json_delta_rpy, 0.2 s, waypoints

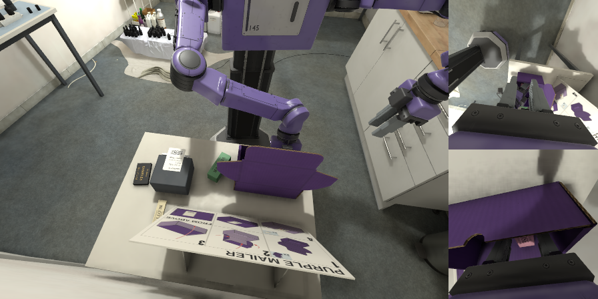R 518 20 44, 49 -10 -86, 19 98 0, 52. L 507 241 266, -4 -21 -98, 98 -19 0, 28. Base. Camera 840 -196 693, -54 4 -84, 4 100 2

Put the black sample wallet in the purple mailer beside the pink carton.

{"right": {"position": {"x": -2.4, "y": 0.5, "z": 21.4}}, "left": {"position": {"x": 0.0, "y": 0.1, "z": 0.0}}}
